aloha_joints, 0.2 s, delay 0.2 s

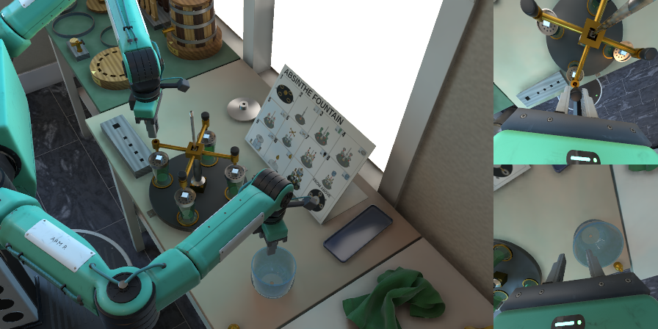R joints 94 58 -97 87 -88 87 -151, 636 -415 129, 0 0 -100, 0 -100 0, 41. L joints 120 10 -105 107 116 -74 65, 449 -57 234, 0 0 -100, -40 -92 0, 21. Torso joints 586. Base. Camera 361 -1007 1174, 22 61 -76, 94 -33 1
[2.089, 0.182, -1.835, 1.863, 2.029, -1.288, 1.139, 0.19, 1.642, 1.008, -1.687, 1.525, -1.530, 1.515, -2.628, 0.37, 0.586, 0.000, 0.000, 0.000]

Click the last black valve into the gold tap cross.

[2.085, 0.183, -1.839, 1.869, 2.022, -1.282, 1.143, 0.10, 1.633, 1.004, -1.688, 1.526, -1.533, 1.506, -2.623, 0.29, 0.586, 0.000, 0.000, 0.000]
